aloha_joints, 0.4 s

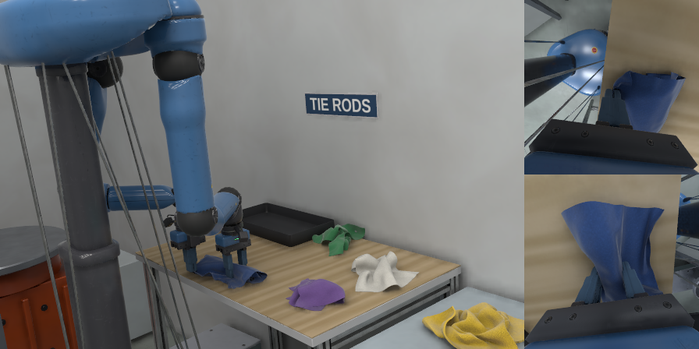R joints -42 -7 95 0 -88 -46, 311 -6 875, 1 0 -100, -100 3 -1, 38. L joints -37 -28 113 0 -86 -54, 224 108 888, 0 0 -100, 100 -2 0, 2. Torso joints 845. Base. Camera -632 -1452 1544, 58 78 -22, 79 -61 -9
[-0.642, -0.480, 1.980, -0.001, -1.498, -0.950, 0.02, -0.741, -0.115, 1.657, -0.006, -1.539, -0.797, 0.40, 0.845, 0.000, 0.000, 0.000]

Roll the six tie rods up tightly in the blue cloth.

[-0.643, -0.480, 1.979, -0.001, -1.496, -0.949, 0.21, -0.739, -0.114, 1.653, -0.006, -1.538, -0.798, 0.35, 0.845, 0.000, 0.000, 0.000]
